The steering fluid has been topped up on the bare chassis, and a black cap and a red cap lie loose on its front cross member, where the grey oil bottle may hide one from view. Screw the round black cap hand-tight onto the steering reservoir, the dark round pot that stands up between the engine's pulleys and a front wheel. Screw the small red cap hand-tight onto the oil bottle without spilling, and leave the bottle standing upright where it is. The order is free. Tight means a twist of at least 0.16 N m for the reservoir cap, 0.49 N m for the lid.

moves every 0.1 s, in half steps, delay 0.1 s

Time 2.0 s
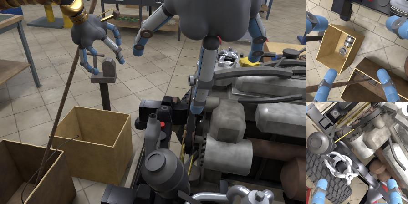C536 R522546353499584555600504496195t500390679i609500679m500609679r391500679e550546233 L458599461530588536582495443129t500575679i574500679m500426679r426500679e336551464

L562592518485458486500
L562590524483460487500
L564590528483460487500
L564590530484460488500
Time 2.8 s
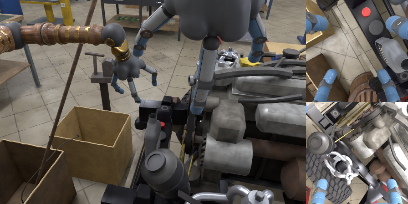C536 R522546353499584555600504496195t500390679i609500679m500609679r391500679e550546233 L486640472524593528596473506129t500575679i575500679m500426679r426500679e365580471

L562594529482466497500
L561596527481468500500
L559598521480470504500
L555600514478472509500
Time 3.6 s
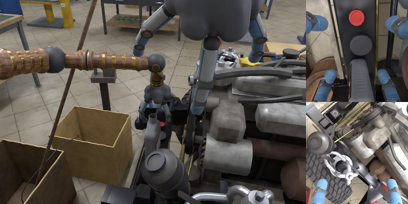C536 R522546353499584555600504496195t500390679i609500679m500609679r391500679e550546233 L509683478505600505586494550129t500575679i575500679m500426679r426500679e400602463

L510530491494496506500
L503510495499498503500
hold
hold
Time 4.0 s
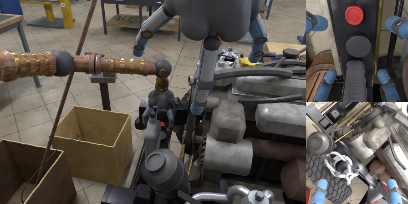C536 R522546353499584555600504496195t500390679i609500679m500609679r391500679e550546233 L511689476500600500585500552129t500575679i575500679m500426679r426500679e408604460

hold
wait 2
L497496499
hold
hold
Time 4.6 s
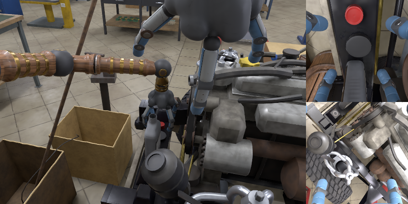C536 R522546353499583555600504496195t500390679i609500679m500609679r391500679e550546233 L511688476500600500585500552129t500575679i575500679m500426679r426500679e408604460

L499504496i499500500m500501500r501500500
L500534485t500495500i495500500m500505500r505500500
L498566475
L497582478i495500500m500505500r505500500e513546475
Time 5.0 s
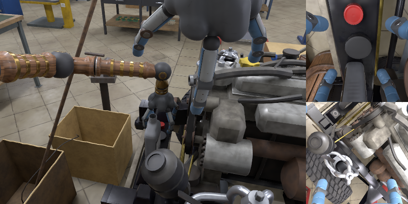C536 R522546353499583555600504496195t500390679i609500679m500609679r391500679e550546233 L511694475500600500585500552125t500572679i573500679m500428679r428500679e408605460

L496578487t500495500i495500500m500505500r505500500e515544474
L496548495t500495500i495500500m500505500r505500500
Lt500495500i495500500m500505500r505500500
L497500499t500495499i495500500m500505500r505500500
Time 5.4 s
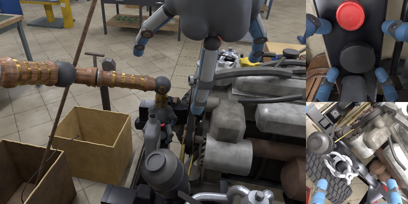C536 R522546353499583555600504496195t500390679i609500679m500609679r391500679e550546233 L511707472500600500585500552113t500566679i567500679m500434679r433500679e410613455

Lt500495500i495500500m500505500r505500500
Lt500495500i495500500m500505500r505500500
L500500500t500495500i495500500m500505500r505500500
Lt500495500i495500500m500505500r505500500
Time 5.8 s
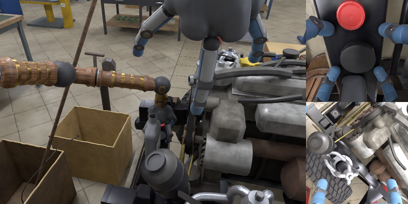C536 R522546353499583555600504496195t500390679i609500679m500609679r391500679e550546233 L511707472500600500585500552102t500560679i562500679m500438679r437500679e410613455

Lt500495500i495500500m500505500r505500500
Lt500495500i495500500m500505500r505500500
Lt500495500i495500500m500505500r505500500
Lt500495500i495500500m500505500r505500500
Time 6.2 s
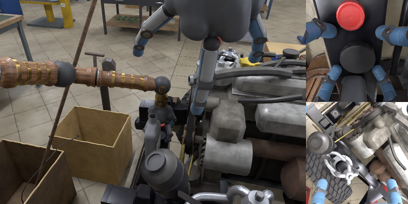C536 R522546353499583555600504496195t500390679i609500679m500609679r391500679e550546233 L511707472500600500585500552091t500554679i557500679m500443679r442500679e410613455

Lt500495500i495500500m500505500r505500500
Lt500495500i495500500m500505500r505500500
Lt500495500i495500500m500505500r505500500
Lt500495500i495500500m500505500r505500500
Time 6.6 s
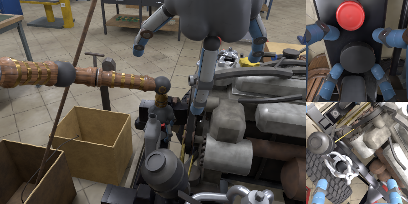C536 R522546353499583555600504496195t500390679i609500679m500609679r391500679e550546233 L511707472500600500585500552079t500548679i552500679m500448679r447500679e410613455

Lt500495500i495500500m500505500r505500500
Lt500495500i495500500m500505500r505500500
Lt500495500i495500500m499500500r499500500
Lt500495500i495500500m499499500r499500500
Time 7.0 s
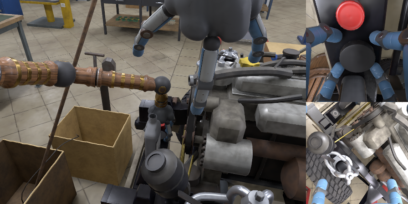C536 R522546353499583555600504496195t500390679i609500679m500609679r391500679e550546233 L511707472500600500585500552070t500542679i546500679m501452679r450500679e410613455

Lt500495500i495500500
Lt500495500i495500500m500499500
Lt500495500i495500500
Lt500495500i495500500
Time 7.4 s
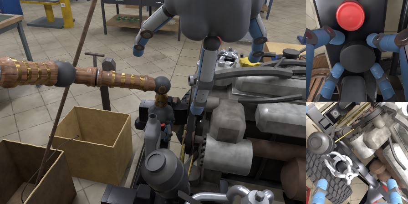C536 R522546353499583555600504496195t500390679i609500679m500609679r391500679e550546233 L511707472500600500585500552064t500535679i541500679m500451679r449500679e410613455

Lt500495500i495500500
Lt500495500i495500500
Lt500500499i495500500
Lt500501500i495500500
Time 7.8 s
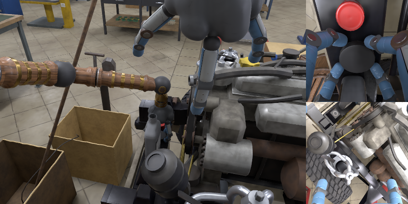C536 R522546353499583555600504496195t500390679i609500679m500609679r391500679e550546233 L511707472500600500585500552060t500531679i535500679m500450679r449500679e410613455

Li495500500
Li495500500
Li495500500
Lt500494497i491500496m500509498r509499498
Lt500483491i477500487m500525491r525499491
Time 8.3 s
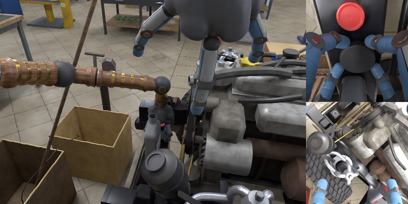C536 R522546353499583555600504496195t500390679i609500679m500609679r391500679e550546233 L511707472500600500585500552062t500532679i530500679m500450679r449501679e410613455

Lt500474486i465500477m500539483r540499483
Lt500474485i463500475m500540480r543500480
Li464500477
Lt500476486m499540481
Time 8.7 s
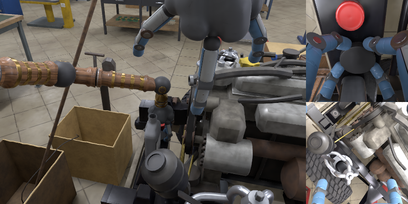C536 R522546353499583555600504496195t500390679i609500679m500609679r391500679e550546233 L511707472500600500585500552054t500528677i527500677m501454678r451500678e410613455

Li465499477
R499498498t500503500i498500500m500498500r502500500 L499494498500502500500
R507496502500502500500t500508500i492500500m500492500r508500500 L507476502504510501500
R515492508498504501500t500512500i488500500m500488500r512500500 L516450503511520501500
R526486510494506502500t500510500i489500500m500489500r511500500 L523426501515528501500
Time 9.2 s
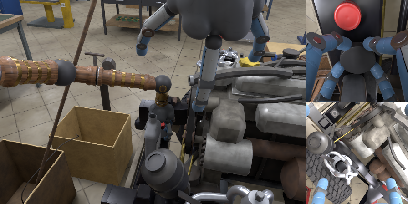C536 R524546354499584555600504495188t500396679i604500679m500604679r396500679e550546233 L512704473500600502588499548054t500528677i526500677m501454678r451500678e410612456

R534484514495508504500t500508500i489500500m500489500r511500500 L524410496516536499500
R537482518495510504500t500505500i489500500m500489500r511500500 L521396487517540495500
R535482516494510502500t500505500i489500500m500489500r511500500 L516388478518540492500
R525486513496508499500t500506500i490500500m500490500r510500500 L508388466515538489500
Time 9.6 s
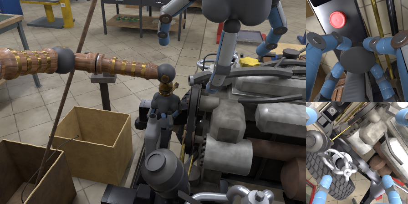C536 R532543357500586551599506489163t500407679i590500679m500590679r410500679e551542237 L518683472505599515597492521054t500528677i526500677m501454678r451500678e410601461

R517490507497506499500t500507500i496500500m500496500r504500500 L500392454513534488500i465498478m498540481e471460522
R509492501t500508500i496500500m500496500r504500500 L494396443509528489500e472468517
Rt500499500i496500500m500496500r504500500 L491400433506524487500
Rt500509500i480500499m500480499r520500499 L487406426503520489500
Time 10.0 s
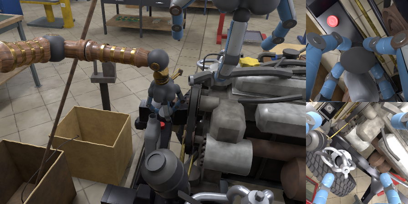C536 R536541359502587549599506486148t500415679i583500679m500583679r417500679e550538240 L518660461519596522598482495054t500528677i526500677m500454678r451501678e403591466

R497500499t500501500i500500499m500500499r500500499 L481412420499516492500
Rt500508500i494500500m500494500r506500500 L479416414498510492500
Rt500499499i510500500m500510500r490500500 L478422411496506495500
L476428407492504496500
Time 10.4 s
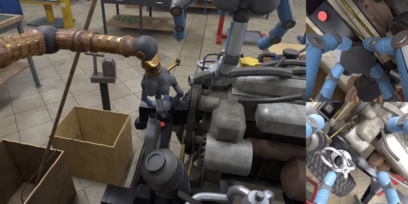C536 R535541359502587549599506486136t500420679i575500679m500575679r425500679e550538240 L515640443529594521595474484054t500528677i526500677m500454678r451501678e398584469

Rt500498500 L475432403491502497500
L473434402489498499500
L472436400490496501500e540486494
L473440397490494501500
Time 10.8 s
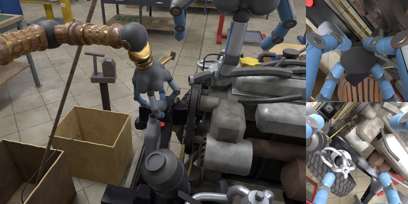C536 R535541359502587549599506486144t500418679i581500679m500581679r419500679e550538240 L509625422531594515595471485054t500528677i526500677m500454678r451501678e401578469

L473442395488492502500t500477487i466498479m498540481r542498480
L473444395488492502500
L472446393489490504500
L472448392489488504500
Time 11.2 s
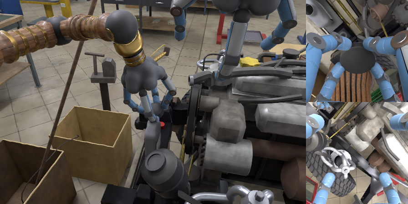C536 R536541359502587549599506486144t500418679i581500679m500581679r419500679e550538240 L503613400531595510595470492054t500528677i526500677m500454678r451501678e412574467

L472450392490488501500
L473450391492488501500
L473452389491488499500
L473454389494488496500e592464447
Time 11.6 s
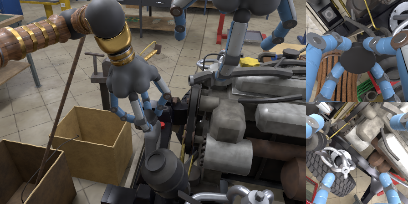C536 R536541359502587549599506486144t500418679i581500679m500581679r419500679e550538240 L497602376530595507595470503054t500528677i526500677m500454678r451501678e429566461

L473454389498488492500
L476458399500490487500
L480466412502492487500
L485472433504494486500e548430447
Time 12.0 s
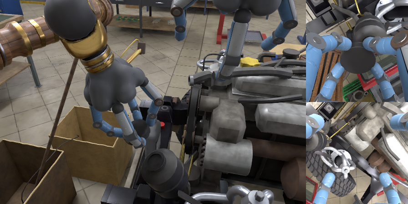C536 R536541359502587549599506486144t500418679i581500679m500581679r419500679e550538240 L493593354537592510592462511054t500528677i526500677m500454678r451501678e449554448

L489478453504496486500e523422461
L492488475e507452481
hold
hold
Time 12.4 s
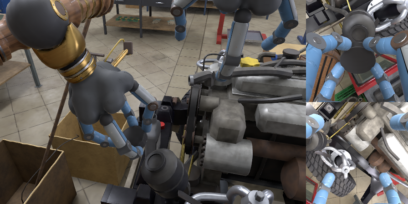C536 R536541359502587549599506486144t500418679i581500679m500581679r419500679e550538240 L491589344544589514588455512054t500528677i526500677m500454678r451501678e457539438

hold
hold
Li467497479m497540480
R493496498 L495498497
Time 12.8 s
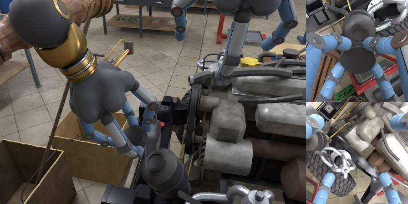C536 R536541359502587549599506486144t500418679i581500679m500581679r419500679e550538240 L492590345543589513589455512054t500528677i526500677m500454678r451501678e457539438

R491496499 L494498500
hold
Li467498480r543497480
hold
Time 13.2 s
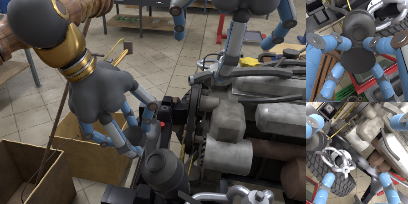C536 R535541359502587549599506486144t500418679i581500679m500581679r419500679e550538240 L491589345543589513589455512054t500528677i526500677m500453678r451501678e457539438

hold
L507518502e489490506
L519536507e479478513
L526544510e474464510
L529548512e480480511
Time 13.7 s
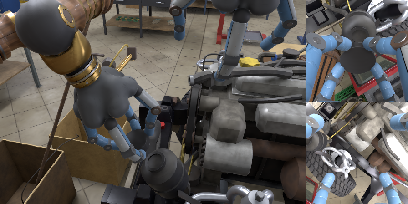C536 R535541359502587549599506486144t500418679i581500679m500581679r419500679e550538240 L494594345543589513589455512054t500528677i526500677m500453678r451501678e455537439

L529550512499500498500
L526550509
L517536507
L508520504
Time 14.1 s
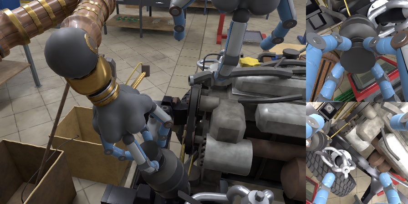C536 R535541359502587549599506486144t500418679i581500679m500581679r419500679e550538240 L500605347543589514589455512054t500528677i526500677m500453678r451501678e454536440

L501508502
hold
Lt500478488i468497480m498541479r543497479
hold
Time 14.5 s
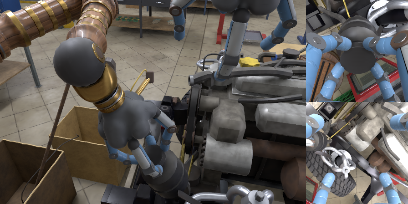C536 R535541359502587549599506486144t500418679i581500679m500581679r419500679e550538240 L502608348544589513588455512054t500528677i526500677m500453678r451501678e454538440

hold
L498502501
L501506502
L501506502
L500506500
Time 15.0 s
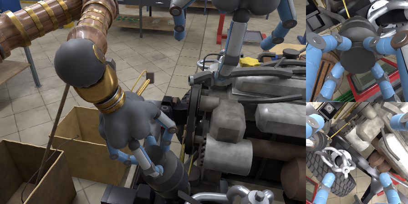C536 R535541359502587549599506486144t500418679i581500679m500581679r419500679e550538240 L502608348544589513588455512054t500528677i527500677m501454678r451501678e454539441

L496498501
hold
hold
hold
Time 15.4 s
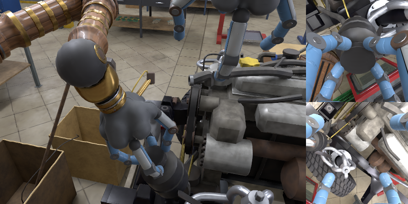C536 R535541359502587549599506486144t500418679i581500679m500581679r419500679e550538240 L503608348543589513588455512054t500528677i527500677m501454677r451501678e454539441

hold
hold
L499498496514524504500
L503498495526550509500i468497481m496541479
L504498492533566511500
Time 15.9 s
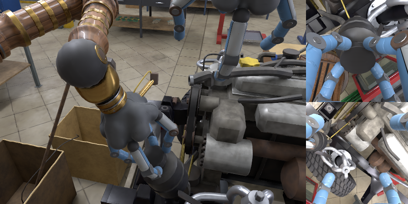C536 R535541359502587549599506486144t500418679i581500679m500581679r419500679e550538240 L503608348543589513590457498054t500528677i527500677m501454677r451501678e454538440

L503498489539576511500
L500498487541582510500
L500500487540582512500
L498500486540582512500m495540480r543497479
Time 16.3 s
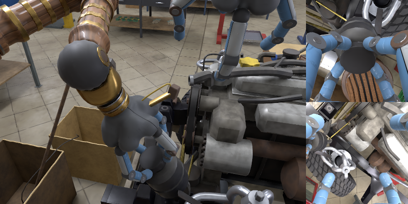C536 R535541359502587549599506486144t500418679i581500679m500581679r419500679e550538240 L504608346543589514573474437054t500528677i527500677m501454677r451500678e455530437

L496502487540582512500
L494502487539582511500
L492504488539582511500
L490504488540582512500
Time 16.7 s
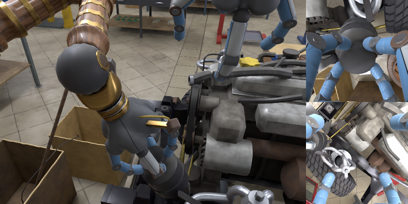C536 R535541359502587549599506486144t500418679i581500679m500581679r419500679e550538240 L504609343543589514522505402054t500528677i527500677m501454677r451500678e455523433

L488504489540582512500
L487506492539582511500
L485506492537580511500e499492496
L486504494535574512500i468497481m494541480r542498479e509534514
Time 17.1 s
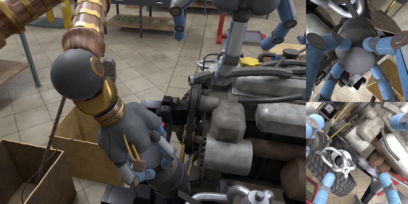C536 R535541359502587549599506486144t500418679i581500679m500581679r419500679e550538240 L502610342544589514460533415054t500527677i527499677m501453678r451499678e455517430

L487504498531566511500e516570522
L487504498526554509500e511550520
L489502499521544506500
L489502499518540505500
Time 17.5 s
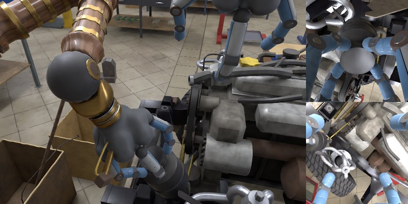C536 R535541359502587549599506486144t500418679i581500679m500581679r419500679e550538240 L501611341543589514424544452054t500527677i526498677m500453678r451500678e458525431

L489502499519538507500e500518513
L490502501517538507500e503540516
L489502504517540507500t500480489i470500482m498542479r543495479e497524516
L489502504519540507500
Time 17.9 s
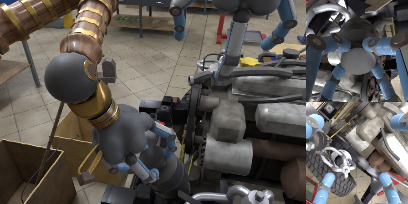C536 R535541359502587549599506486144t500418679i581500679m500581679r419500679e550538240 L500611342543589514412545483054t500527677i525497677m497452678r450502678e458527432

L489502504519540507500i470501482m500542479r544493479
L489502506519540507500
L490502507519538507500i472505483m506542480r544488479
L499498503493488498500i473509484m511542480r545483479
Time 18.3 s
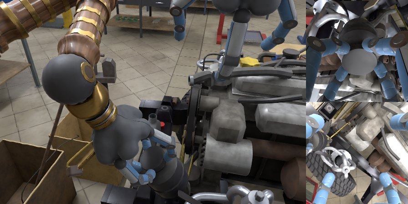C536 R535541358502587549599506486144t500418679i581500679m500581679r419500679e550538240 L499612342544589514410542515054t500526677i523492676m488452677r449509677e457525432

L500496500t499481489i473514483m516543479r544480478
hold
hold
L496500499t499480489i469509481r543483478
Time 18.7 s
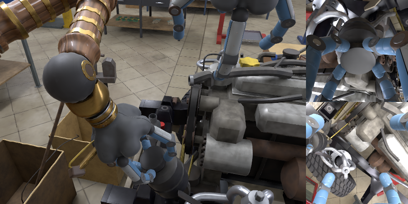C536 R535541359502587549599506486144t500418679i581500679m500581679r419500679e550538241 L499612342544589514410544503055t500527677i526496678m495452678r451504677e457526433

R496500495501494496500 L496500499502502499500t499488495i482504491m504526491r526490491
R496502489505480488500 L496500499497496499500t500499500i498500500m500503500r503499500
R496506482510464478500 L496498499497494499500t500501500i501500500m500499500r500501500
R496510476511452469500 Lt500502500i501500500m499499500r499501500
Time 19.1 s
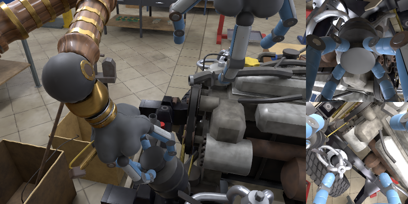C536 R535541357502586552600500496144t500418679i581500679m500581679r419500679e551540239 L499611342544589513410545499058t500528678i527495678m496450679r450503678e457526433

R497512470513446462500 L495490504496496501500t500502499i501500499m499499499r499501499
R497512470516440459500e500578466 L492470515487488500500t500503499i502500499m500499499r499500499
R493512473518438458500e498588469 L489456533479478498500t500513501i512501500m501493500r492499500
R491514478519438456500e495592477 L491454557470466497500t500523501i525503499m503487501r486497501
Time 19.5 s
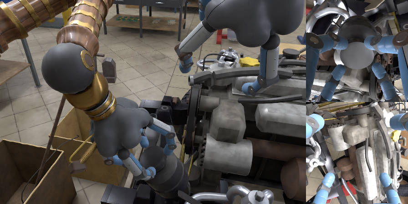C536 R535544351501578563588469536144t500418679i581500679m500581679r419500679e551555232 L498607344543590511411544490063t500531677i531496678m496448678r448504677e454526436

R491518484523440455500e490602482 L493464578465458496500i524503500m503488501r487497501
R490520488526444458500e486612488 L498480591467450494500i515503501m503493501r493497501
R487524494529446459500e480620498 L503496596468446493500m502499500r499498501
R483526499533448460500e474628504 L508508598470446493500m501502500r502499500
